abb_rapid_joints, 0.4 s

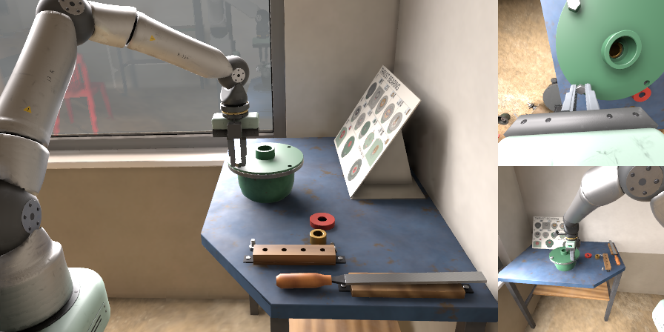R joints -1 46 -51 93 40 61 117, 507 -302 128, 0 1 -100, 1 -100 -1, 15. Torso joints 519. Camera -461 -428 553, 91 9 -41, 8 -100 -5
MoveAbsJ [-1.1,45.7,-51.4,92.8,40.0,61.5,117.3], vmax, fine, tool0;
g_MoveTo 15.3;
Set_torso [519.3];

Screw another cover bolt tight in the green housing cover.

MoveAbsJ [-6.0,50.9,-60.8,92.8,47.8,65.8,161.4], vmax, fine, tool0;
g_MoveTo 0.4;
